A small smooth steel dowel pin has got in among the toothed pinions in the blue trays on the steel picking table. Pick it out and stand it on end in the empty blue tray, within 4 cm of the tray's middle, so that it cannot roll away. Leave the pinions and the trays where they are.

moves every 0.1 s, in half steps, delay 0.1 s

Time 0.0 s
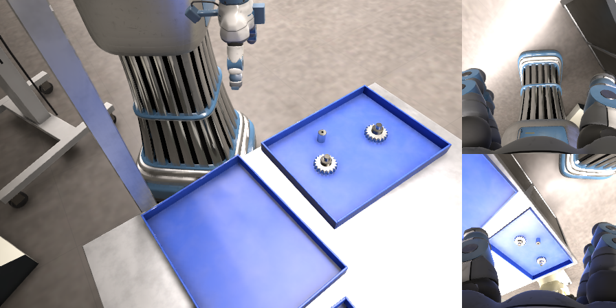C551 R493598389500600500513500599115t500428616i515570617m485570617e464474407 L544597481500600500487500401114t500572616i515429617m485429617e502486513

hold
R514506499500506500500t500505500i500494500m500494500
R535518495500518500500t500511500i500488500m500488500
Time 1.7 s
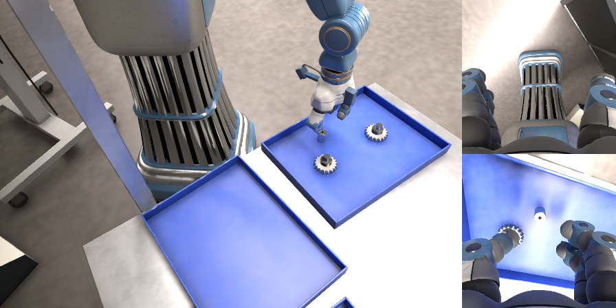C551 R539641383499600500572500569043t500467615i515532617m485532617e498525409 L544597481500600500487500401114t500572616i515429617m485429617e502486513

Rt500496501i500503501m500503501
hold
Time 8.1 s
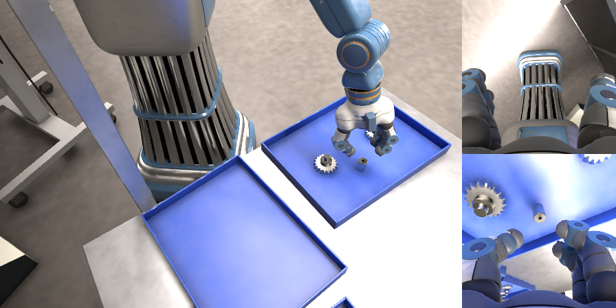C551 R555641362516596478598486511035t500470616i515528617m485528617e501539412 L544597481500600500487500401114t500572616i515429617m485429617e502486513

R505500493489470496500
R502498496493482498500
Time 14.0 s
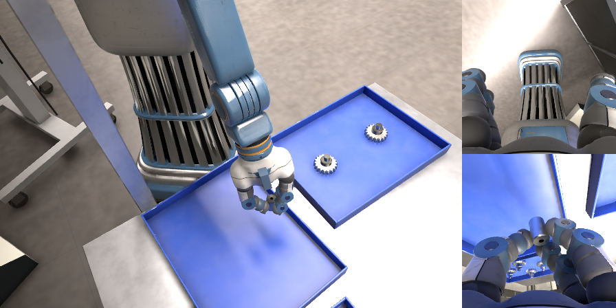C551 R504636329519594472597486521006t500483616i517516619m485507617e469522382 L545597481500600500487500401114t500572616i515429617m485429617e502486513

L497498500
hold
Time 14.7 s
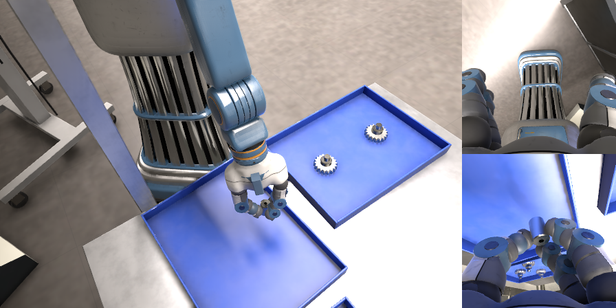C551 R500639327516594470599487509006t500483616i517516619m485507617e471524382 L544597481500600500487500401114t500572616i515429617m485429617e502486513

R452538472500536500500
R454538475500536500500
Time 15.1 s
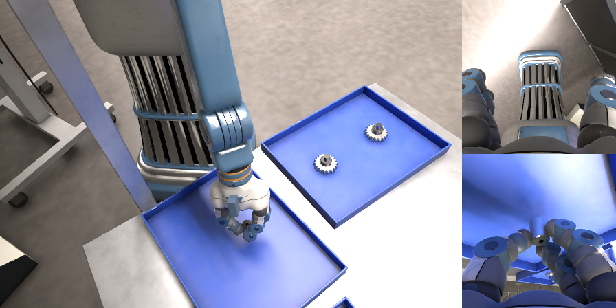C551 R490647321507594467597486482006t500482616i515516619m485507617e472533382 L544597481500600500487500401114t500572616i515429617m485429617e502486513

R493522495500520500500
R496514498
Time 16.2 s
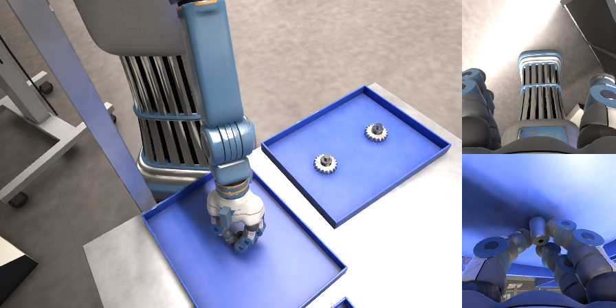C551 R488653320502594466593486467008t500481616i515517619m485507617e474541384 L544597481500600500487500401114t500572616i515429617m485429617e502486513

R498500501t500498499i500502499m500505499
Rt500494499i500507499m500510500
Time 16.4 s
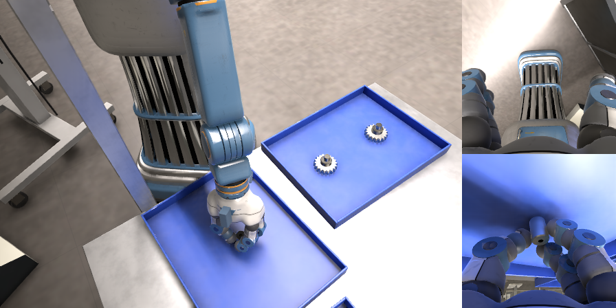C551 R488653320502594466593486467010t500480616i515518619m485508616e474541384 L544597481500600500487500401114t500572616i515429617m485429617e502486513

Rt500489500i500510499m500516502
Rt500491500i500509499m500516502
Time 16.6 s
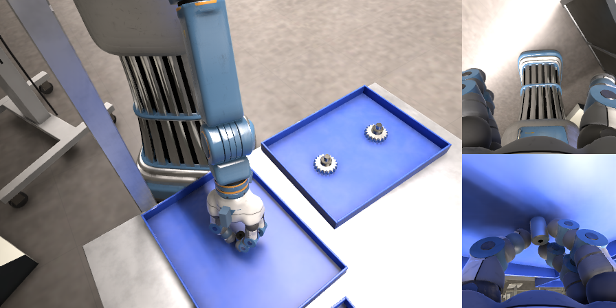C551 R488653320502594466593486467014t500479616i515520618m485511615e474541384 L544597481500600500487500401114t500572616i515429617m485429617e502486513

Rt500495500
Rm500508501
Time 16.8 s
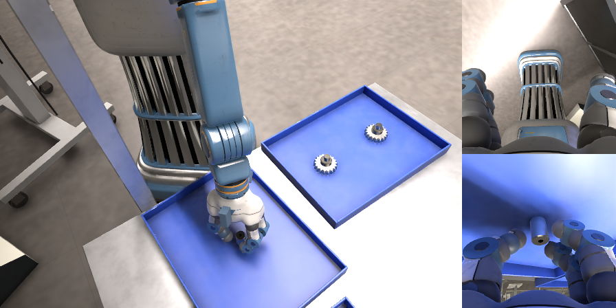C551 R487653320502594466593486467028t500472616i515525618m485520616e474541384 L544597481500600500487500401114t500572616i515429617m485429617e502486513

hold
R500496500
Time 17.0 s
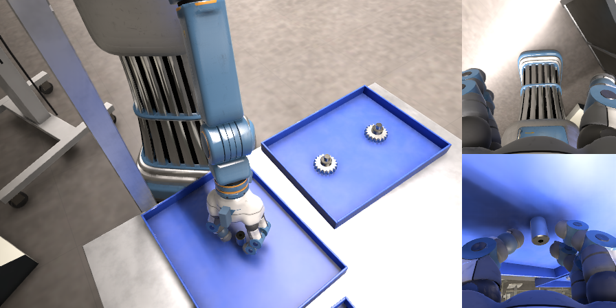C551 R487653320502594466593486467033t500471616i515528617m485526617e474541384 L544597481500600500487500401114t500572616i515429617m485429617e502486513

R500486500
R500472500
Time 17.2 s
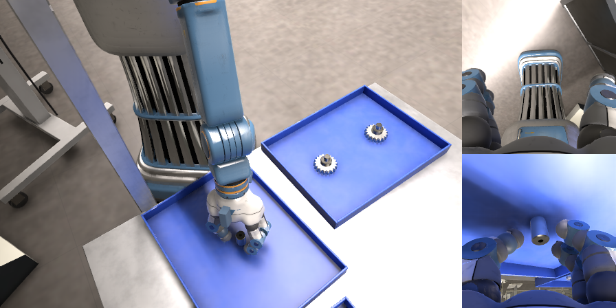C551 R488653320502594466593486467035t500471616i515528617m485527617e474541384 L544597481500600500487500401114t500572616i515429617m485429617e502486513

R500458500
R503446503
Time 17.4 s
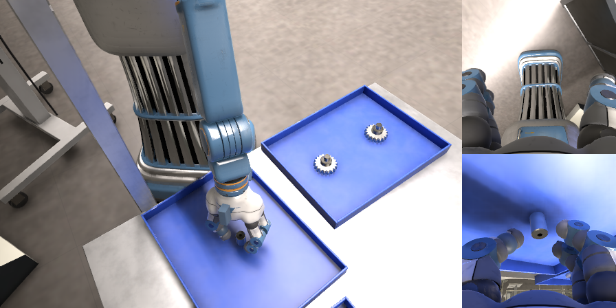C551 R487650320502594466593486467035t500471616i515528617m485528617e474538384 L544597481500600500487500401114t500572616i515429617m485429617e502486513

R511438507
R519436511
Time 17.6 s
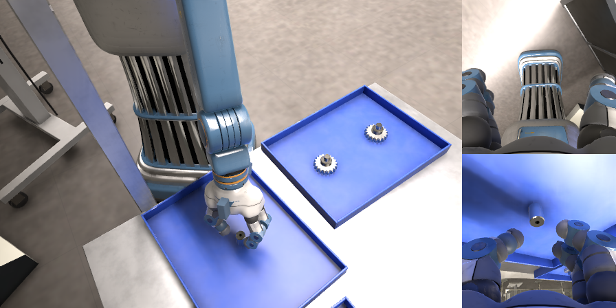C551 R488644320502594466593486467035t500471616i515528617m485528617e474532384 L544597481500600500487500401114t500572616i515429617m485429617e502486513

R525450516
R529470517
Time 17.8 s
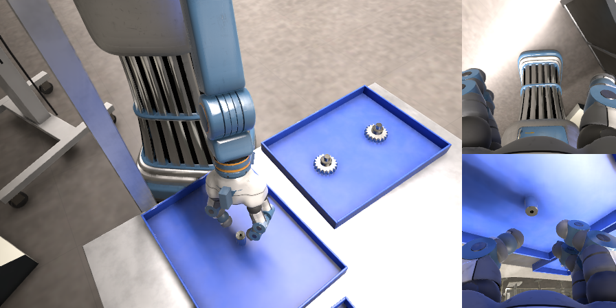C551 R490637321502594466593486467035t500471616i515528617m485528617e476525385 L544597481500600500487500401114t500572616i515429617m485429617e502486513

R519486511
R505496503
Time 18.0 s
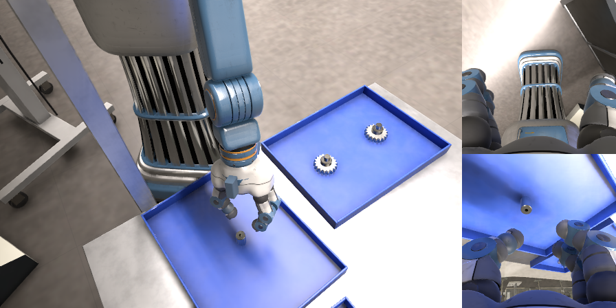C551 R493634323502594466593486467035t500471616i515528617m485528617e478522388 L544597481500600500487500401114t500572616i515429617m485429617e502486513

hold
hold
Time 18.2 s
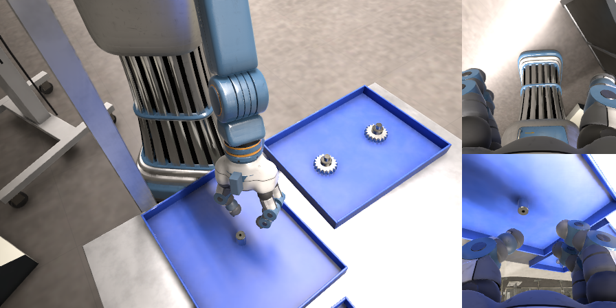C551 R494633323502594466593486467035t500471616i515528617m485528617e479522388 L544597481500600500487500401114t500572616i515429617m485429617e502486513

hold
hold
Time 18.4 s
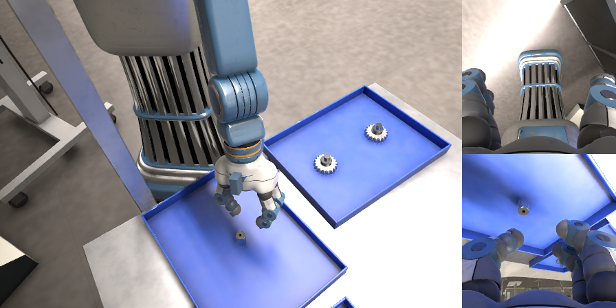C551 R494633323502594466593486467035t500471616i515528617m485528617e479522388 L544597481500600500487500401114t500572616i515429617m485429617e502486513

hold
hold
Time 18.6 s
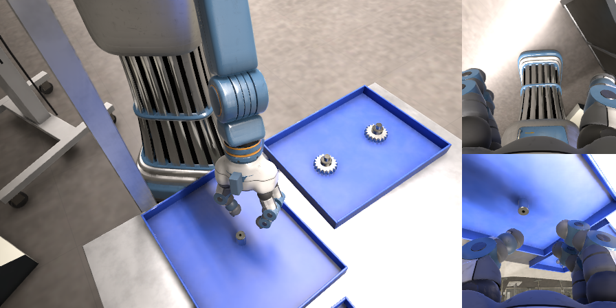C551 R494633323502594466593486467035t500471616i515528617m485528617e479522388 L544597481500600500487500401114t500572616i515429617m485429617e502486513

hold
hold
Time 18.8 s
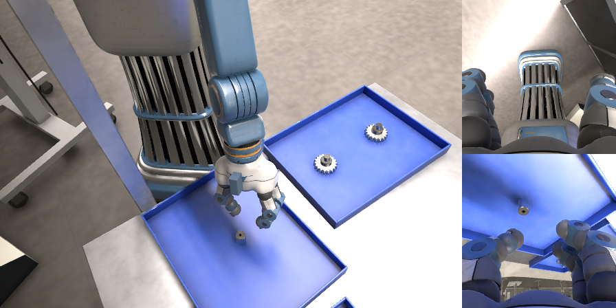C551 R494633323502594466593486467035t500471616i515528617m485528617e479522388 L544597481500600500487500401114t500572616i515429617m485429617e502486513

hold
hold
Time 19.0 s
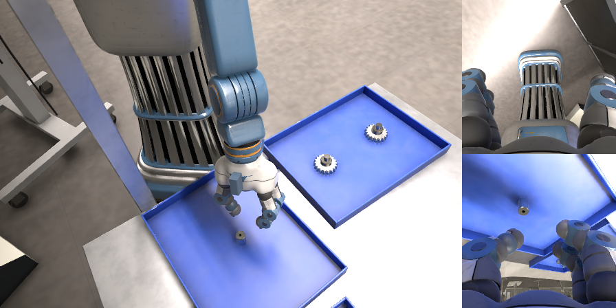C551 R494633323502594466593486467035t500471616i515528617m485528617e479522388 L544597481500600500487500401114t500572616i515429617m485429617e502486513

done
